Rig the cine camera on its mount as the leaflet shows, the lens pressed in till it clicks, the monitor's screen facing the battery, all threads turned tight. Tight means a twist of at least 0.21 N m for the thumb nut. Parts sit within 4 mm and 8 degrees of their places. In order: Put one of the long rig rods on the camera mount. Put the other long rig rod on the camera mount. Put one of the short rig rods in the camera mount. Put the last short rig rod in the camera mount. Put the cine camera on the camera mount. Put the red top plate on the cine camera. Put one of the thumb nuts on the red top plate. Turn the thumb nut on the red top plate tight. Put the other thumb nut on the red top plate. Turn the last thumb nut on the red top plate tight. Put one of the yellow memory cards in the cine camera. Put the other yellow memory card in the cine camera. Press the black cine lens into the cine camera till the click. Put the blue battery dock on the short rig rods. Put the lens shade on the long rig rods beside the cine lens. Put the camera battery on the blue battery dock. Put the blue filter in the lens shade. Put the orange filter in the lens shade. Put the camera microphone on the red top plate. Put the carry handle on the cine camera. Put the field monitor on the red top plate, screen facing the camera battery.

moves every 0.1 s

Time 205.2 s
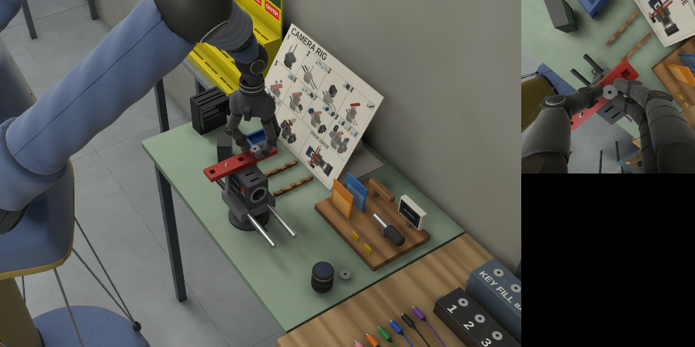C545 R491786563500600500594500465015t500480676i515518678m485518678e470632476

R500499502500551500500t500518492i500485494m500484493
R499498502500550500500t500519492
R499498502500550499500e513515492
R500498502500550499500
R500498502500551500500e511514493
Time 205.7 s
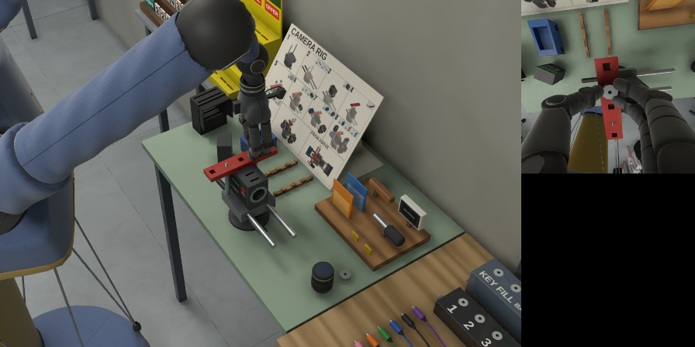C545 R491786563500600500530500405013t500481676i515517678m485517678e477641471

R500498501500551500500
R500498501500551500500
R500498501500550500500e511514492
R500498500500551499500
R500498500500551499500e509513493
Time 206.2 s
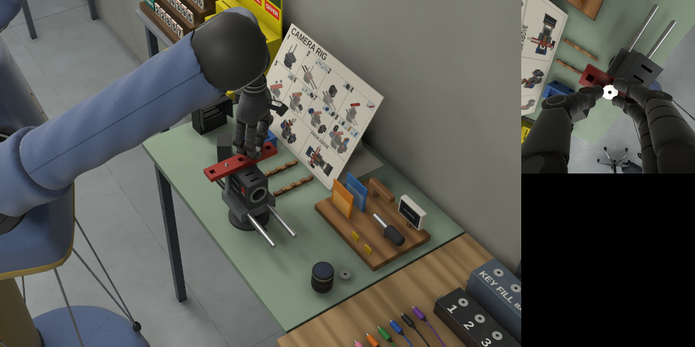C545 R492786563500600500442500419013t500481676i515517678m485517678e482648467

R500498500500550500500
R500498500500550500500e509514493
R500498500500551500500
R499498500500551499500e508513493
R499498500500551499500
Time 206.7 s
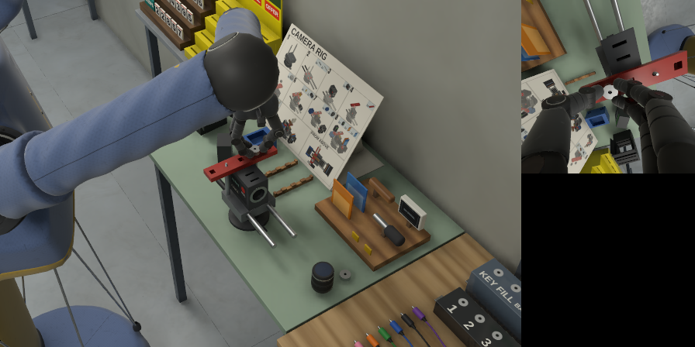C545 R492786563500600500400500495013t500481676i515517678m485517678e487655463

R499498499500551500500e507512494
R499498500500551500500
R498498500500548500500e506511495
R498498500500547500500e502504497
R498498500500549499500
